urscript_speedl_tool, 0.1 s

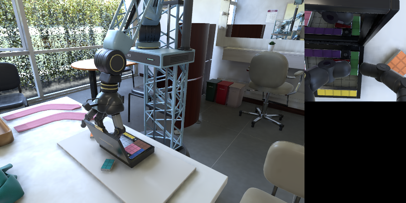R -163 389 601, -9 99 -10, -75 0 66, 13, tips 0 -19 158, 30 123 159, 0 17 160, -30 119 162. Base. Camera 438, 0 38 92, 100 -1 0

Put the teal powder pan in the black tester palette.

speedl(in_tool([0.029, 0.007, -0.160, 0.00, 0.00, 0.00]), a=5)
rq_move(233)
set_thumb([0.000, 0.000, 0.000])
set_index([0.000, 0.000, 0.000])
set_middle([0.000, 0.000, 0.000])
set_ring([0.000, 0.000, 0.000])
set_base([0.000, 0.000, 0.00])
